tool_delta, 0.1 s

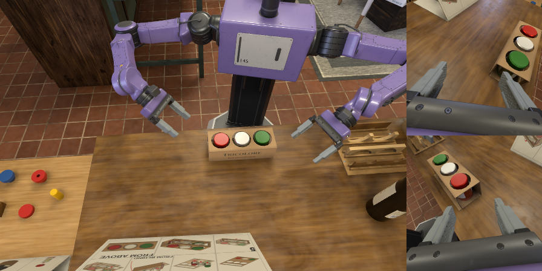R -89 665 485, 73 57 -37, -45 -1 -89, 70. L 310 686 408, -73 56 -38, -46 0 89, 94. Base. Camera 793, -2 83 55, 100 2 0

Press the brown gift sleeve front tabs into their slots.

done
